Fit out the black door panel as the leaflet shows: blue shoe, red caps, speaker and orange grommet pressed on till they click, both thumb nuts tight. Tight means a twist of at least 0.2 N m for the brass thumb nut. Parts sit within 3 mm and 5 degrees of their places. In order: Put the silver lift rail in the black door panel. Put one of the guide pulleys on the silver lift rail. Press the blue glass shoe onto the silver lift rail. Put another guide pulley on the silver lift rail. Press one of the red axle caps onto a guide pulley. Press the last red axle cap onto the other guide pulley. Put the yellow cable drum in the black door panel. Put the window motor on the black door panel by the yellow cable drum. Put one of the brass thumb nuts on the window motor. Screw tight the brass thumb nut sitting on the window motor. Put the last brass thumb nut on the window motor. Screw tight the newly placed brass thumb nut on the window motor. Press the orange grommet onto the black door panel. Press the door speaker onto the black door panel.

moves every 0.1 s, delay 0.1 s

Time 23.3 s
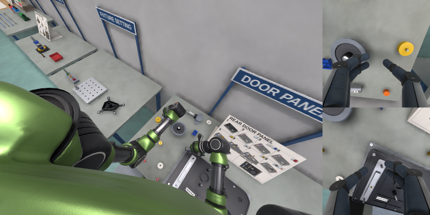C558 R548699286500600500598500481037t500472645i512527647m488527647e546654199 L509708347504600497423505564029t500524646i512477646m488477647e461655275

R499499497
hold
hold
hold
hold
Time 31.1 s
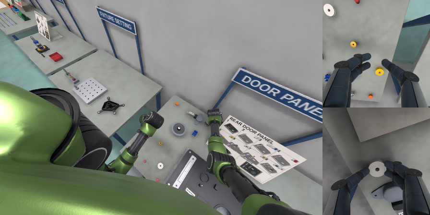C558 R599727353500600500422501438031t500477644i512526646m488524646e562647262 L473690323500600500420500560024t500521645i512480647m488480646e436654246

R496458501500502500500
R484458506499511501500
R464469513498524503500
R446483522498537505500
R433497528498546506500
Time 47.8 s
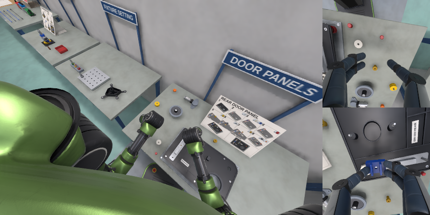C558 R546699307500600500427500432030t500477645i512524647m488524647e554656212 L473690324500600500420500560049t500534646i512468647m488468646e436654246

R478496489500495500500
R462496483501491500500
R455499480501490501500
R464506483501492501500
R478512489500495501500
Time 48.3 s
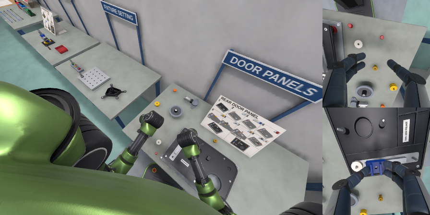C558 R535699302500600501433501425030t500477645i512524647m488524647e557656210 L473690324500600500420500560049t500534646i512468647m488468646e436654246

R492514495
R497511498
R500507499
R500504499
hold
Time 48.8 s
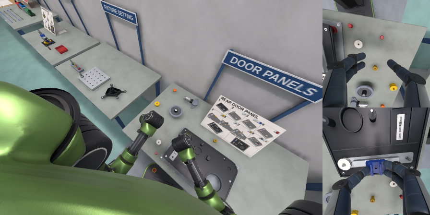C558 R531703301500600500436500423030t500477645i512524647m488524647e557655209 L473690324500600500420500560049t500534646i512468647m488468646e436654246

hold
hold
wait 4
R500504501499500500500
R500508501498499499500
R500511502
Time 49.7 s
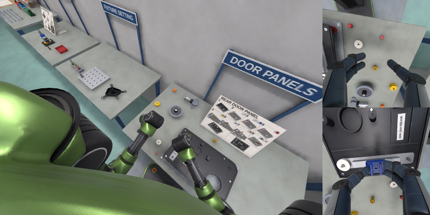C558 R532705301500600499436499423030t500477645i512524647m488524647e557655210 L473690324500600500420500560049t500534646i512468647m488468646e436654246

R499511501
R500512500
R500513499
R500514499
R500515499
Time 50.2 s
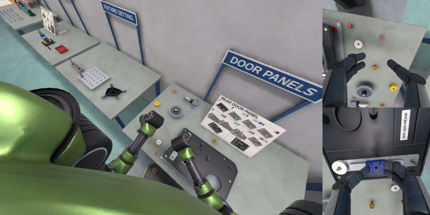C558 R532710302500600499436499423030t500478645i512525647m488525647e557656211 L473690324500600500420500560049t500534646i512468647m488468646e436654246

R500515499
R500518499
R500518499
R500517499
R500512499
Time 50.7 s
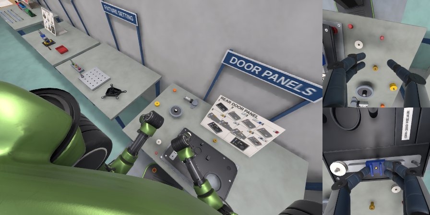C558 R532711303500600499436500423030t500477645i512525646m488525646e557656212 L473690324500600500420500560049t500534646i512468647m488468646e436654248

R500507499
R500503499
R500500499
R500499499
hold
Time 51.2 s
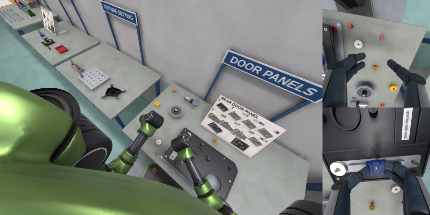C558 R532710301500600498436499423030t500477645i512525647m488525646e557656210 L473690324500600500420500560049t500534646i512468647m488468646e436654246

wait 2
R499498499t500520493i500484495m500484495
Rt500509497i500492498m500492498
R500497499t500497500i500502500m500502500
R500497499t500492501i500505500m500505500
R500497499t500491501i500506500m500506500
R500496499t500494501m500504500 L501501498500501500500
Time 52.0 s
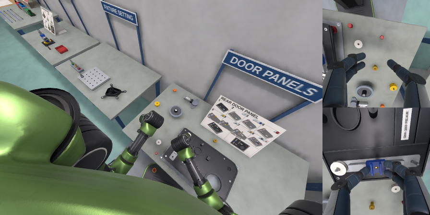C558 R532709301500600499436499423040t500471645i512528647m488528646e557656210 L473690324500600500420500560049t500534646i512468647m488468646e436654246

R500488499t500498500i500502500 L506509495500507500500
R502479500 L513520490500516500500
R514472504501501500500 L522536483500529500500
R529472509500502500500 L530549477500539500500
R548480515500503500500 L535557473500545500500
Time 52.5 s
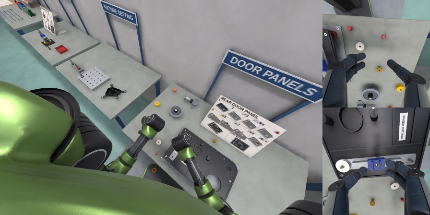C558 R533703302500600499436499423043t500469646i512530647m488530646e556656210 L477697321500600500433500574049t500534646i512468647m488468646e431653244

R562489519500504500500 L535557473501546499500
R571496522501504500500 L530547478500538499500
R574499522501504499500 L521534483500528499500
R575500523501505499500 L513520490500517499500
R575500522501505499500 L507512494500510499500
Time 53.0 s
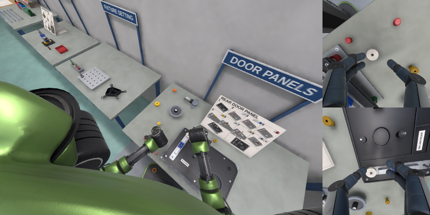C558 R559699310499600499432499426043t500469645i512530647m488530646e552656214 L489716312499600500479500598049t500534646i512468647m488468646e424651245

R572500522501505499500
R566500519501504499500 L502503498
R554500516
R540500511501502499500
R523499506
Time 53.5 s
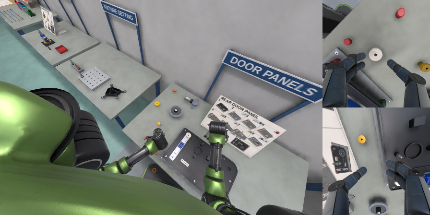C558 R586699319499600500428499431043t500469645i512530647m488530646e552656224 L490718311500600500485500599049t500534646i512468647m488468646e423651245

R511499502
R503499500
hold
hold
hold
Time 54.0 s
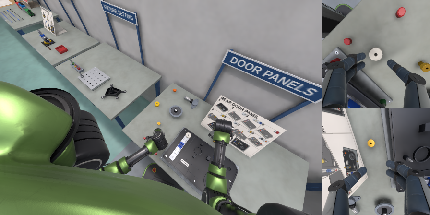C558 R589699320500600500428500431043t500469645i512530647m488530646e552656226 L490718311500600500485500599049t500534646i512468647m488468646e423651245

L499506499
L498514498
L498520498
L499522498
L499520499501501499500
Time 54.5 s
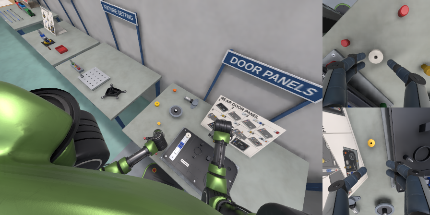C558 R589699320500600500428500431043t500469645i512530647m488530646e552656226 L490724311500600500485500599049t500534646i512468647m488468646e423651245

L500517499
L499512499
L500506499500500500500
hold
hold
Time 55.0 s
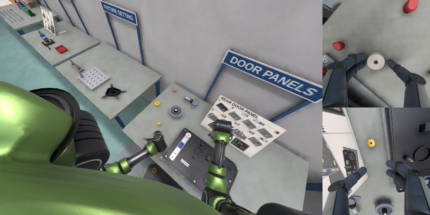C558 R589699320500600500428500431043t500469645i512530647m488530646e552656226 L490728311500600500486500599049t500534646i512468647m488468646e424652245

hold
Lt500495500i500505500m500505500
hold
Lt500495500i500505500
Lt500495500i500505500m500505500
Lt500495500i500505500m500505500
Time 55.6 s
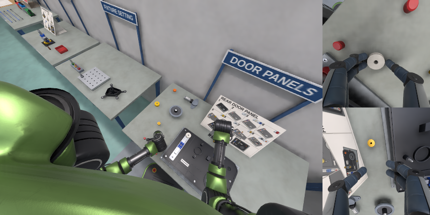C558 R589699320500600500428500431043t500469645i512530647m488530646e552656226 L490728311500600500486500599038t500528646i512473647m488473646e424652245

Lt500495500i500505500
Lt500499500i500501500m500505500
L499500499t500492498i500506499m500505499
Lt500484494i500512496m500511496
Lt500477491i500517494m500516495
L500494499t500479492i500517494m500516495
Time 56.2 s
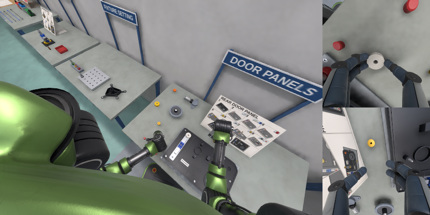C558 R589699320500600500428500431043t500469645i512530647m488530646e552656226 L490728311500600500486500599032t500524645i512475647m488476646e424652245

L500483499i500518495m500517495
L503470495
L509460488500501500500i500518494
L520457476500502500500
L532459462500503500500
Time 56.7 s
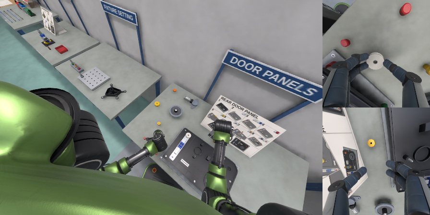C558 R589699320500600500428500431043t500469645i512530647m488530646e552656226 L493717308500600500487500599031t500524645i512475647m488476646e421651246

L542462452500504500500
L547464446500504500500
L547469445499504500500
L544476448499504500500
L535488458
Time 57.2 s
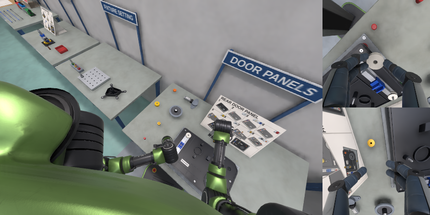C558 R589699320500600500428500431043t500469645i512530647m488530646e552656226 L510704288500600501492499600031t500524645i512475647m488476646e426654260

L522502473499502500500
L510510487
L502512496499501500500
L500509499
hold
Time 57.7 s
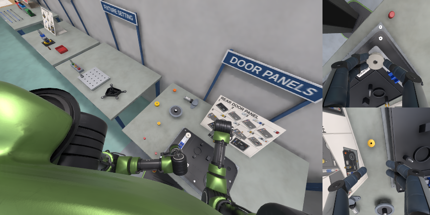C558 R589699320500600500428500431043t500469645i512530647m488530646e552656226 L515705282500600501494499600031t500524645i512475647m488476646e430655262

hold
hold
L500500499
hold
L499500499
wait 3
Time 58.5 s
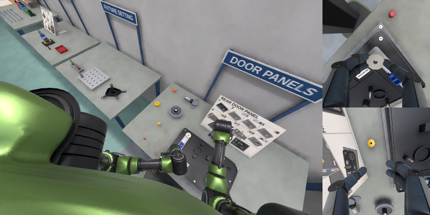C558 R589699320500600500428500431043t500469645i512530647m488530646e552656226 L515707282500600500495500600031t500524645i512475647m488476646e430655262

L499504500498500500500
L499509501497500500500
L498511501
L499511500
L499511499
L499512499
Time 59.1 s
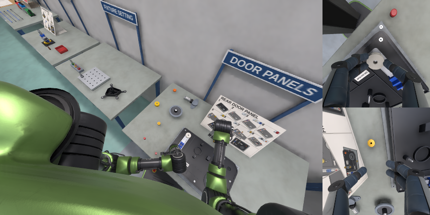C558 R589699320500600500428500431043t500469645i512530647m488530646e552656226 L515711283500600498494502600031t500524645i512475647m488476646e430655262

L500514499
L499514499
L500511499
hold
hold
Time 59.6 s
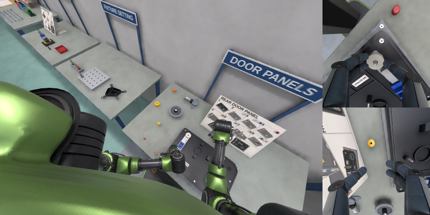C558 R589699320500600500428500431043t500469645i512530647m488530646e552656226 L515715283500600498494502600031t500523644i512475647m488476646e430655262

hold
L499501499t500486496i500514496m500513496
L499500499t500495499i500505499m500505499
L500500499499500500500t500501500i500499500m500499500
L500499500t500502500i500498500m500498500
Lt500503500i500497500m500497500
L499496500t500504500i500497500m500497500
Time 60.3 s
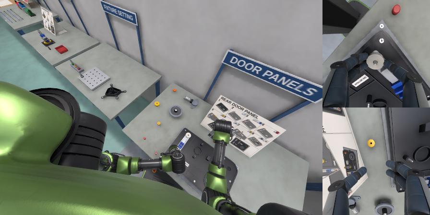C558 R589699320500600500428500431043t500469645i512530647m488530646e552656226 L515715283500600497494503600036t500526645i512472647m488473647e430655262

L499487499
L497476500m500498500
L487471507500499500500t500502501
L473473517501497500500
L456487529501495500500
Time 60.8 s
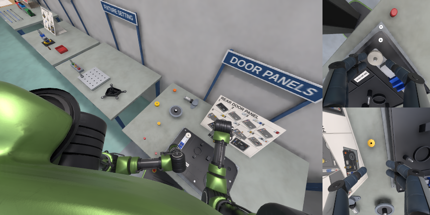C558 R589699320500600500428500431043t500469645i512530647m488530646e552656226 L513708284500600497494503600042t500530645i512470647m488471647e427654261

L443502538501494500500t500501500
L435514543501493500500
L431518545502493500500
L431520545502493501500
L431520544502493501500
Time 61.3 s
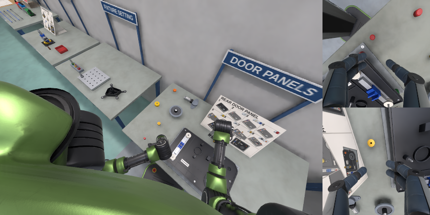C558 R590699320500600500428500431043t500469645i512530647m488530646e553656226 L488711302501600498485502599043t500531645i512470647m488471647e415648244

L434520543502493501500
L438518540503494501500
L450514533503495501500
L463510524502496501500
L478507514
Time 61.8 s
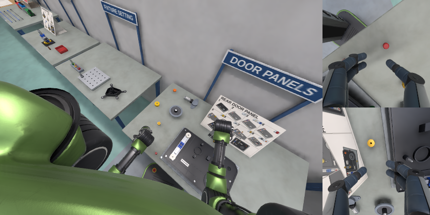C558 R589699320500600500428500431043t500469645i512530647m488530646e552656226 L466717316500600499477501597044t500531645i512470647m488471647e428646226

L488504508
L494502503
hold
hold
hold
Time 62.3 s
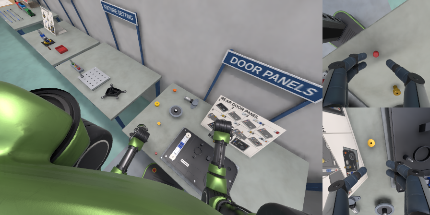C558 R589699320500600500428500431043t500469645i512530647m488530646e552656226 L462718319500600500476500597044t500531645i512470647m488471647e431647225

hold
L499507500
L498514500501500499500
L498520500
L498522499
L499520499
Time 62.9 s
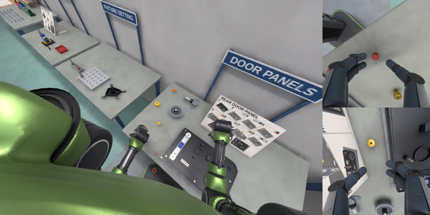C558 R589699320500600500428500431043t500469645i512530647m488530646e552656226 L461725319500600500476500597044t500531645i512470647m488471647e432647225

L499518499
L499512499
hold
hold
L500500499
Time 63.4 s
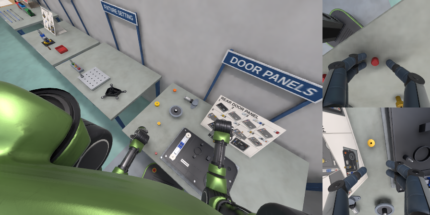C558 R589699320500600500428500431043t500469645i512530647m488530646e552656226 L461728319500600500476500597043t500531645i512471647m488471647e433648226

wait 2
Lt500495500i500505500m500505500
hold
Lt500495500i500505500m500505500
Lt500495500i500505500m500505500
Lt500495500i500505500m500505500
Lt500495500i500505500m500505500
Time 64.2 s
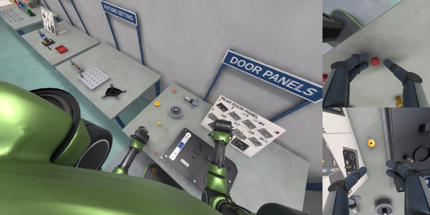C558 R589699320500600500428500431043t500469645i512530647m488530646e552656226 L461728319501600500476500597029t500523645i512477647m488478647e433648226

Lt500495500i500505500m500505500
Lt500495500i500505500m500505500
Lt500495500i500505500m500505500
Lt500495500i500505500m500505500
Lt500495500i500505500m500505500
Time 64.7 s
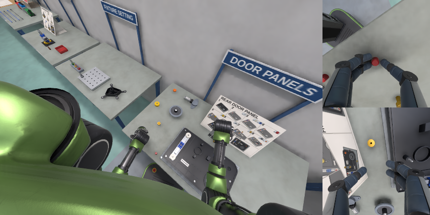C558 R589699320500600500428500431043t500469645i512530647m488530646e552656226 L461728319501600501476500597016t500517645i512483647m488484647e433648226

Lt500495500i500505500m500505500
Lt500501500i500505500m500501500
Lt500501500i500505500
Lt500496499i500502499m500504499
Lt500491497i500502498m500506498
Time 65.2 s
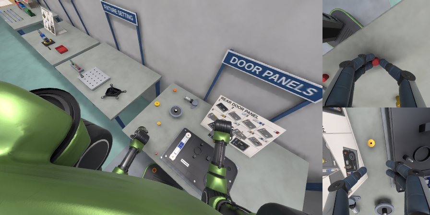C558 R589699320500600500428500431043t500469645i512530647m488530646e552656226 L461728319501600501476500597011t500515646i512489647m488487647e433648226

Lt500489496i500504498m500507497
hold
L500494500i500507498m500507498
L501484500m500508497
L513476500500504500500i500507497
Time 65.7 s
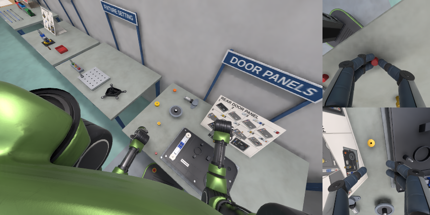C558 R589699320500600500428500431043t500469645i512530647m488530646e552656226 L461728319501600501475500597008t500512645i512488647m488487647e432647226

L533475500500511500500
L553477500500517500500
L567480501500522500500t500491497
L574481500500524500500
L578482500500525500500
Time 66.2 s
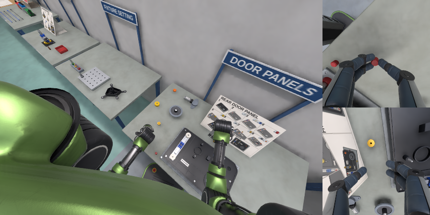C558 R589699320500600500428500431043t500469645i512530647m488530646e552656226 L478719320500600501494499600007t500512645i512488646m488488646e426650236

L579482500499526500500
L579482500499526499500
L578482500499526499500
L579481500500525499500
L578482500500525499500
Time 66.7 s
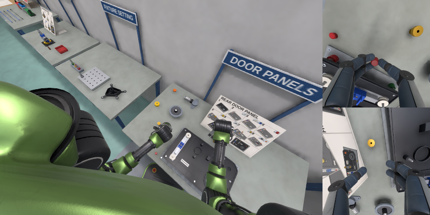C558 R589699320500600500428500431043t500469645i512530647m488530646e552656226 L509712320500600500529500596007t500512645i512488646m488488646e436655254

L578481500500525499500
L576482500499525499500
L572482500499524499500
L558488500500519499500
L539497500500513499500
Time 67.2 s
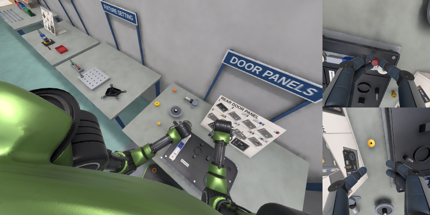C558 R589699320500600500428500431043t500469645i512530647m488530646e552656225 L540705320500600500560500580007t500512645i512488646m488488646e455656266

L520505500
L508507499500503499500
L502506499
hold
L500502500
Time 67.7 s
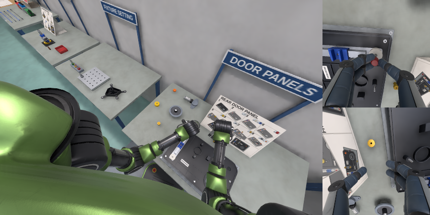C558 R589699320500600500428500431043t500469645i512530647m488530646e552656225 L548706321501600500566499575007t500512645i512488646m488488646e459656268

hold
hold
hold
hold
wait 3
L499504499499501504500
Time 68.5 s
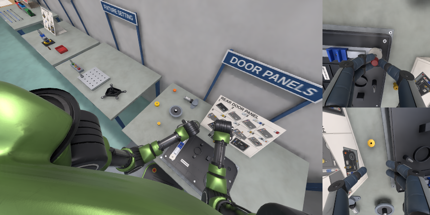C558 R589699320500600500428500431043t500469645i512530647m488530646e552656225 L548707321501600500566499575007t500512645i512488646m488488646e459656268

L499508500498501507500
L499510500
L499510500
L499509499
L499509499
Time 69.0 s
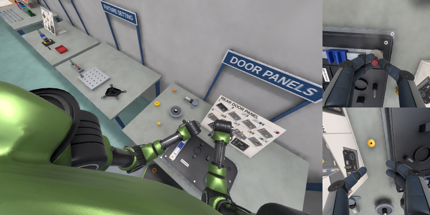C558 R589699320500600500428500431043t500469645i512530647m488530646e552656225 L547710321495600498567505574007t500512645i512488646m488488646e461655269

hold
hold
hold
hold
Lt500496498i500504499m500504499
L499499499t500501500i500501500m500501500
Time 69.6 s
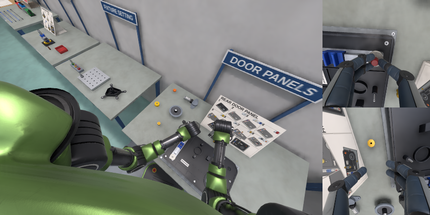C558 R589699320500600500428500431043t500469645i512530647m488530646e552656225 L547712321495600498567505574007t500512645i512488646m488488646e462655269

Lt500502500i500498500m500499500
L499498499t500502500i500497500m500497500
Lt500503500i500496500m500496500
L499496499t500506500i500494500m500494500
L499493499
